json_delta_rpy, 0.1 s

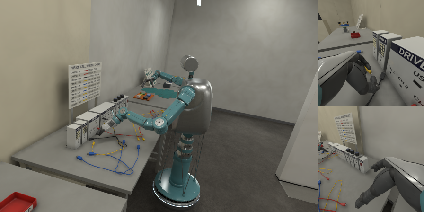R 517 -401 233, -23 63 -74, 94 35 0, 96, tips 15 -12 123, 21 106 124, 4 106 125. L 596 496 55, 61 -1 -79, -1 -100 0, 13, tips 17 -27 107, 17 -67 108, 6 -43 74. Base. Camera 22 1563 694, 16 -94 -31, -97 -22 14

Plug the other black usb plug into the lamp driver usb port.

{"left": {"position": {"x": 2.4, "y": -0.6, "z": -2.8}, "rotation": {"roll": 0.0, "pitch": -1.0, "yaw": 3.8}, "grip": 0.13}}
